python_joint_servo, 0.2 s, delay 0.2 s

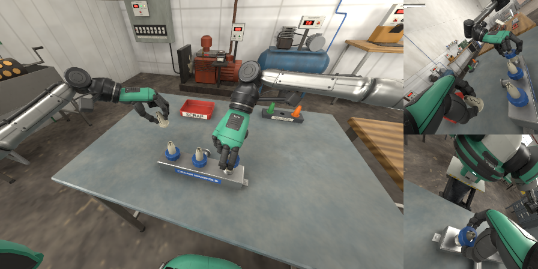R joints 107 29 -99 92 135 -90 -97, 391 -37 112, -1 0 -100, -92 38 1, 43, tips 15 17 124, 24 74 125, 6 75 125, -10 43 56, -22 42 51. L joints 45 65 -25 106 110 -62 -40, 504 206 156, 15 -33 -93, -42 83 -36, 17, tips 15 -29 124, 23 -61 125, 7 -61 125, -10 -43 56, -22 -42 51. Torso joints 234. Base. Head 7 35. Camera 146 11 431, 72 11 -68, 13 -99 -2
right.servo_j([1.866, 0.512, -1.727, 1.612, 2.355, -1.564, -1.699])
right.gripper.move(0.043)
right.move_thumb(0.015, 0.017, 0.124)
right.move_index(0.024, 0.074, 0.125)
right.move_middle(0.006, 0.075, 0.125)
right.move_ring(-0.010, 0.043, 0.056)
right.move_little(-0.022, 0.042, 0.051)
left.servo_j([0.787, 1.133, -0.442, 1.857, 1.916, -1.079, -0.692])
left.gripper.move(0.017)
left.move_thumb(0.015, -0.029, 0.124)
left.move_index(0.023, -0.061, 0.125)
left.move_middle(0.007, -0.061, 0.125)
left.move_ring(-0.010, -0.043, 0.056)
left.move_little(-0.022, -0.042, 0.051)
torso.move(0.234)
base.move(0.000, 0.000, 0.000)
head.move(0.131, 0.619)

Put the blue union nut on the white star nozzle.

right.servo_j([1.833, 0.510, -1.760, 1.615, 2.325, -1.521, -1.725])
right.gripper.move(0.028)
right.move_thumb(0.016, 0.039, 0.120)
right.move_index(0.023, 0.063, 0.123)
right.move_middle(0.006, 0.064, 0.122)
right.move_little(-0.022, 0.042, 0.050)
left.servo_j([0.788, 1.133, -0.442, 1.857, 1.916, -1.080, -0.691])
left.gripper.move(0.003)
left.move_thumb(0.016, -0.039, 0.121)
left.move_index(0.022, -0.056, 0.123)
left.move_middle(0.007, -0.058, 0.124)
left.move_little(-0.021, -0.041, 0.051)
